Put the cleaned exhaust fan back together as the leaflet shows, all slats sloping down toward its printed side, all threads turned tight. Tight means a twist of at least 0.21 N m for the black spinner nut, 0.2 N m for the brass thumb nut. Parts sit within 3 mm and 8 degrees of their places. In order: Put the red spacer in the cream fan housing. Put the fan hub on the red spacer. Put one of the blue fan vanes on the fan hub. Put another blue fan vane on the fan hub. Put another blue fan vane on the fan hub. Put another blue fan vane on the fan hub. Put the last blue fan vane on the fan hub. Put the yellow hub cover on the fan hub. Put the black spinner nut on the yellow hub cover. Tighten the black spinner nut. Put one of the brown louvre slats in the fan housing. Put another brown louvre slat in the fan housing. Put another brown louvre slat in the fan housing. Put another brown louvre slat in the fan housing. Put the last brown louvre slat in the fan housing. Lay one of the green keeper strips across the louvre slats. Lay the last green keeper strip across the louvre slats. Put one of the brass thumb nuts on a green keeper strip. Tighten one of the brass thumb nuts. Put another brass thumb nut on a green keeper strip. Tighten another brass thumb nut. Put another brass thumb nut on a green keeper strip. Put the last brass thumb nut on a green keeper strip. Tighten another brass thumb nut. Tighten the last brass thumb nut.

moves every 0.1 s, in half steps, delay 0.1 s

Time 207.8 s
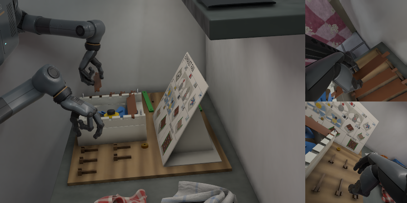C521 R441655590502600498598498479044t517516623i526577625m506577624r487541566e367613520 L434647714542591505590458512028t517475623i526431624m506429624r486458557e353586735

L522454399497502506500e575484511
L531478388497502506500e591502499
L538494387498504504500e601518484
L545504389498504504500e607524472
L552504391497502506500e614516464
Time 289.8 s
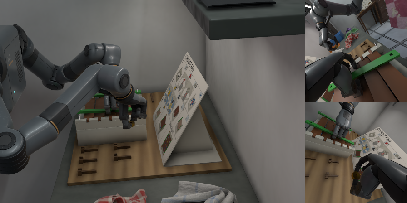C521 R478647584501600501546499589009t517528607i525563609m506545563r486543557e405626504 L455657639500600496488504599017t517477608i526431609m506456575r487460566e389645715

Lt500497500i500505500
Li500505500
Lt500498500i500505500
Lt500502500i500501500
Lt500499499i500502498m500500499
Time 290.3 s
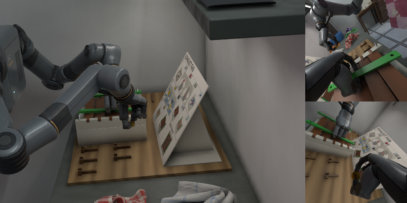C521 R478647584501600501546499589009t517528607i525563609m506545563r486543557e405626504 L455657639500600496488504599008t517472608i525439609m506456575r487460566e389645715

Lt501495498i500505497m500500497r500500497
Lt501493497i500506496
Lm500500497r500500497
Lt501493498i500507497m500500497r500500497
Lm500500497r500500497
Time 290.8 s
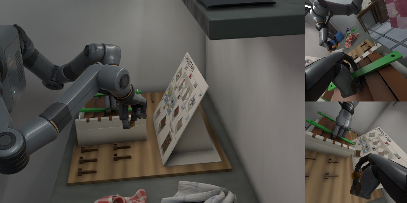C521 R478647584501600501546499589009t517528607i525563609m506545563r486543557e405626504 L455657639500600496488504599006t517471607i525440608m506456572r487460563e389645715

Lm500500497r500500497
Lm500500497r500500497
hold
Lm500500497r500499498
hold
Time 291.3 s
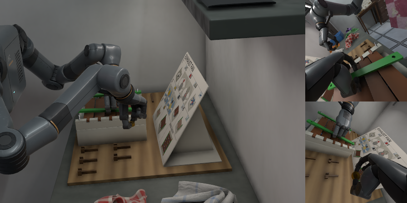C521 R478647584501600501546499589009t517528607i525563609m506545563r486543557e405626504 L455657639500600496488504599006t517471607i525440609m506456567r487460559e389645715

hold
Lm500499498r500499499
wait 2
L500498500
L500494500
L500490500
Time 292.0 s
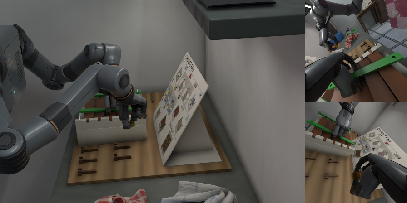C521 R478647584501600501546499589009t517528607i525563609m506545563r486543557e405626504 L455656639500600496488504599007t517471607i525440609m506455563r487458557e390645715

L499486499
L500474494e513500494
L502466487500496500500r500499499
L506476468500488500500
L508492449497482500500
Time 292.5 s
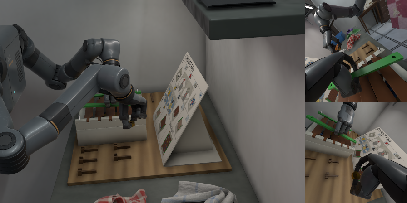C521 R478647584501600501546499589009t517528607i525563609m506545563r486543557e405626504 L455651637500600496485504599007t517471607i525440609m506455563r486458557e392645714

L508500444497480500500
L505502449499482499500
L503502470499488499500
hold
hold
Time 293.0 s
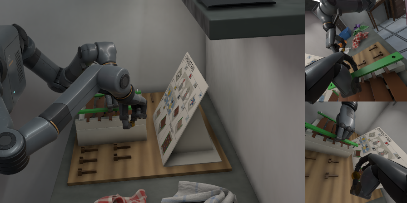C521 R478647584501600501546499589009t517528607i525563609m506545563r486543557e405626504 L457651625501600494471506596007t517471607i525440609m506455563r486457556e396646708

L499498501499500499500
hold
L500500500
hold
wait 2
L500502500501500501500
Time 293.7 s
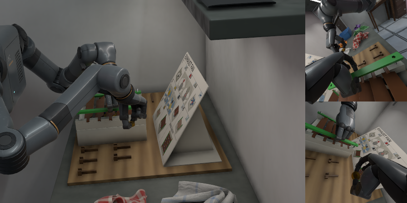C521 R478647584501600501546499589009t517528607i525563609m506545563r486543557e405626504 L457651626502600494471506596007t517471607i525440609m506455563r486457556e396647708

L501506499503500503500
L501506499503500503500
L500506500
L500506500
L500506500
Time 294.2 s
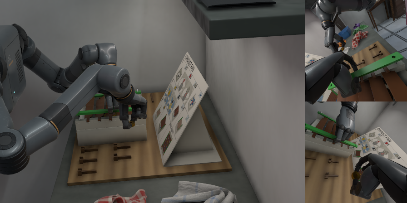C521 R479647584501600501546499589009t517528607i525563609m506545563r486543557e405626504 L457652625500600495471504596007t517471607i525440609m506455563r486457556e397646708

L500506500
L500506500
hold
hold
hold
hold
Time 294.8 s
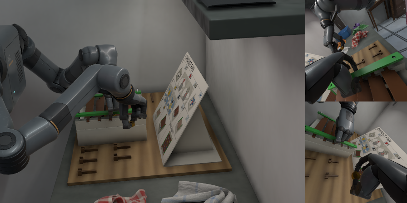C521 R478647584501600501546499589009t517528607i525563609m506545563r486543557e405626504 L457654625500600495471504596007t517471607i525440609m506455563r486457556e396647708

hold
L499506501
L499512501
L500512500
L500510500
Rt501505499 L500508500
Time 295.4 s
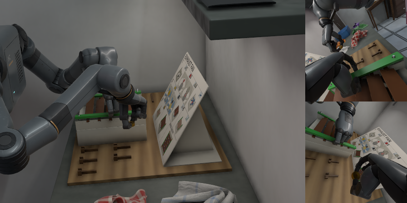C521 R478647584501600501546499589009t517528607i525563609m506545563r486543557e405626504 L457656626500600495471504596007t517471607i525440609m506455563r486457556e395647708

L500506500
hold
hold
hold
hold
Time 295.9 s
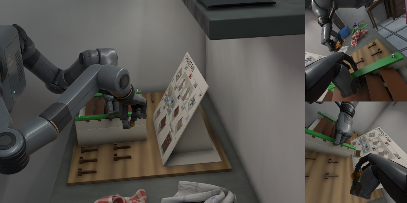C521 R478647584501600501546499589010t517527608i525562609m506545563r486543557e405626504 L457657626500600495471504596007t517471607i525440609m506455563r486457556e394647708

hold
Lt501497499i500504498
Lt500500499i500501500
Ri500492496 Lt500501500i500499500
Lt500502500i500498500
Lt500503500i500498499
Ri500493496 Lt500503500i500497499
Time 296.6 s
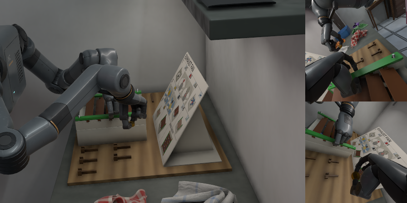C521 R478647584501600501546499589010t517527608i525562609m506545563r486543557e405626504 L457657626500600495471504596009t517472607i525438609m506455563r486457556e394647708

Lt500506501i501492500m500501504r500501504
Lt501504500m500502507r500501505
Lt500502500m500502507r500500506
Li500499500m500500506r500501505
Lt500499500m500499505r500501505
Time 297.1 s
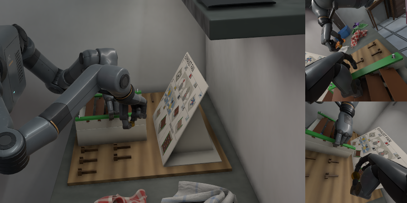C521 R478647584501600501546499589010t517527608i525562609m506545563r486543557e405626504 L457657626500600495471504596018t517478607i526430609m506457570r487458562e395647708

hold
Lr500501502
Lm500500501
L500486503r500500501
L501464510500498500500
R497486506500498500500 L508456530501492499500t500504500i500496500
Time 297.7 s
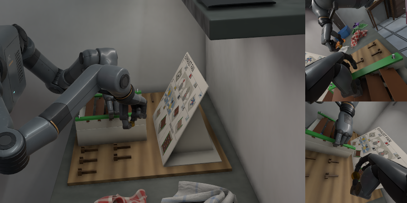C521 R478647584501600501546499589010t517527608i525562609m506545563r486543557e405626504 L457656626500600495471504596017t517477607i526430609m506456575r487460566e395647708

R492464512500492500500 L516464559503486500500e492492518
R481456536500478500500 L520478584501480501500
R464466565501460501500 L526490603501476501500
R450480591501446501500 L529496615503474500500
R444492605500436500500 L530496616503474500500
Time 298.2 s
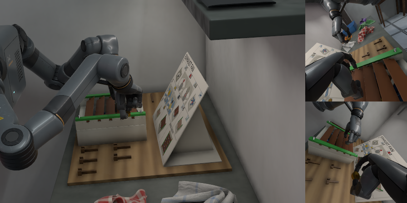C521 R474640592500600501530499595010t517527608i525562609m506545563r486543557e412624507 L462648643500600496457503590023t517481607i526426609m506456575r487459567e391644714

R440498612501430501500 L530496616503474500500
R440500612501430501500 L531496615503474500500e472490520
R438500613503432500500 L530496613504472502500
R438500613503432500500 L529498615504472502500
R440498612501432501500 L529500615503474500500
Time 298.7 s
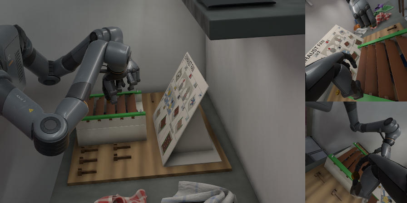C521 R456639625499600501462498592010t517527608i525562609m506545563r486543557e433625533 L471647678500600499434501575023t517481607i526426609m506456575r487459567e381640723

R438498613501430501500 L530506613503474500500
R441500608503438500500 L530514613503472500500
R447500597501450499500 L529520612503474500500
R447500594500468500500 L526528606501476501500
R444504599501486501500e506480589 L526534603503474503500
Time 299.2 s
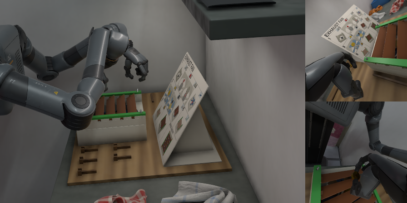C521 R442639651498600501420498560010t517527608i525562609m506545563r486543557e441621559 L478650706499600500419499558023t517481607i526426609m506456575r487459567e379638726

R443518603e502476577 L524534589503478500500
R446538601e494484573 L517528566503484500500
R456546583501502499500e484500563 L510516537503490500500
R467544559 L505506514
R481532533
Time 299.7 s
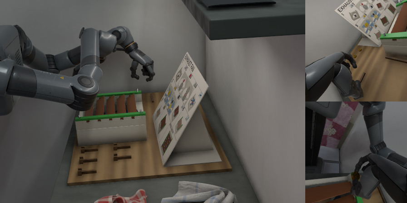C521 R427646678498600500416498554010t517527608i525562609m506545563r486543557e440616581 L483658727498600501410497543023t517481607i526426609m506456575r487459567e380636727

hold
R500502500
hold
hold
hold
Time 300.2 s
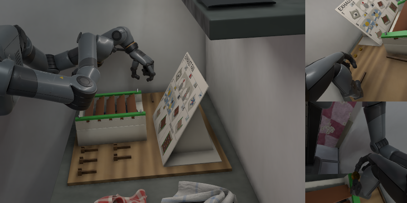C521 R424651682498600501416498555010t517527608i525562609m506545563r486543557e439618585 L484658727498600501410498543023t517481607i526426609m506456575r487459567e380636727

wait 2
R498502504500500497500
R494504508500500494500
R495508507
R499510501
R500510500
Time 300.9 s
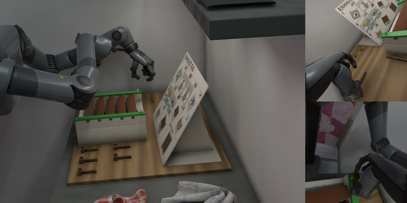C521 R424652683500600501416500555010t517527608i525562609m506545563r486543557e438618585 L484658727498600501410498543023t517481607i526426609m506456575r487459567e380636727

R501508499
R501512499
R501514499
R500510500
R500506500
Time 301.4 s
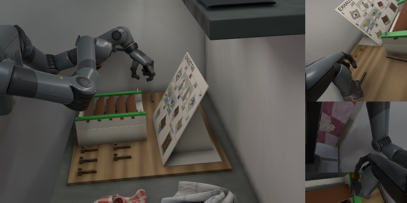C521 R424654683500600501416500555009t518527608i525562608m506545563r486543557e438619585 L484658727498600502410498543023t517481607i526426609m506456575r487459567e380636727

R500504500
Rt500505498i499495498
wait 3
Rt500503499i500497499
Rt501500500i500499500
Rt500499500i500501500
Rt500498500i500502500
Rt499497500i500503500
Rt500496500i500503500
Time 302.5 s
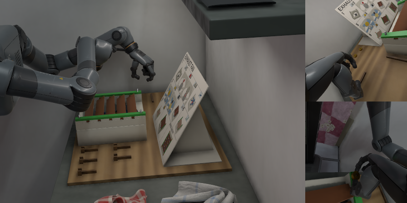C521 R424655683500600501416500555011t517526608i525563608m506545563r486543557e438619585 L484658727498600501410497543023t517481607i526426609m506456575r487459567e380636727

Rt500491500i501509501m500499504r500499504
Rt500489501i501510501m500500506r500499505
Rt500489501m500500506r500499505
Rt500494499i500504500m500500506r500499505
Rm500500505r500499505
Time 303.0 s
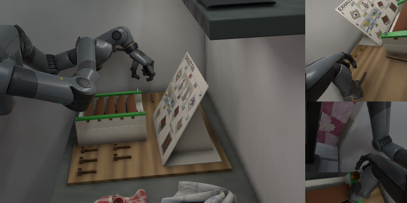C521 R424655683500600501416500555028t517515608i526574609m506544568r487542561e438619585 L484658727498600501410498543023t517481607i526426609m506456575r487459567e380636727

Rm500499505r500499504
Rt500500499
hold
Rt500501499
Rt500501498
hold
R500498500t500502500
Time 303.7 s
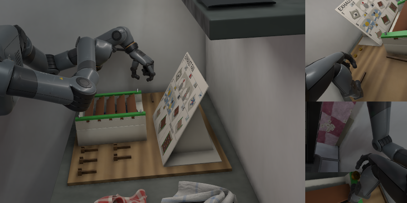C521 R424655683500600501416500555027t517515608i527575608m506543575r487540566e438619585 L484658727498600501410498543023t517481607i526426609m506456575r487459567e380636727

R500494500t500501500
R500488500
R499482499
R499478499
R500482500
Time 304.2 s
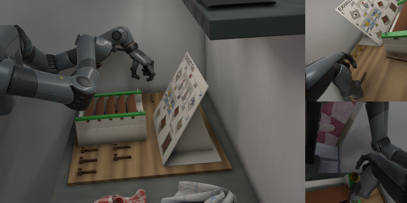C521 R424652683500600501416500555026t517517608i527575608m506543575r487540566e438618585 L484658727498600501410498543023t517481607i526426609m506456575r487459567e380636727

R500490500
hold
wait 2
Rt500500501i500502503m500500501
Rt500496507i500508510m500502511
Rt499486514i501519515m500515534
